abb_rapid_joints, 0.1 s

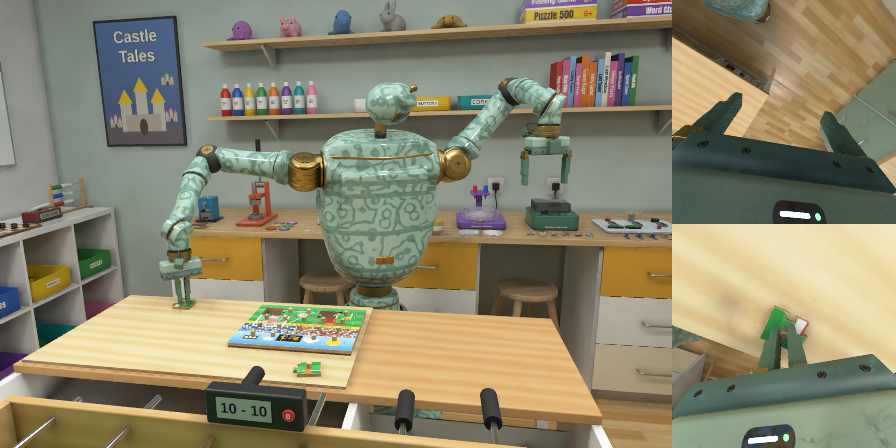R joints 76 116 -106 103 -101 57 -52, 192 -624 30, 1 1 -100, 34 -94 0, 10. L joints 25 138 -9 117 163 -91 39, 353 415 359, 0 0 -100, 0 100 0, 110. Torso joints 245. Base. Camera 1667 -394 555, -97 15 -21, 16 99 -2
T_ROB_R: MoveAbsJ [75.9,116.2,-106.1,102.5,-100.6,57.1,-52.3], vmax, fine, tool0;
T_ROB_R: g_MoveTo 10.4;
T_ROB_L: MoveAbsJ [25.0,138.4,-9.5,117.4,163.2,-91.4,38.8], vmax, fine, tool0;
T_ROB_L: g_MoveTo 110.0;
Set_torso [245.2];
Set_base [0.0,0.0,0.0];

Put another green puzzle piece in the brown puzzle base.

T_ROB_R: MoveAbsJ [75.4,117.0,-104.7,103.2,-100.7,58.2,-52.8], vmax, fine, tool0;
T_ROB_R: g_MoveTo 0.0;
T_ROB_L: MoveAbsJ [25.0,138.4,-9.5,117.4,163.2,-91.4,38.7], vmax, fine, tool0;
Set_base [0.0,-0.2,0.0];
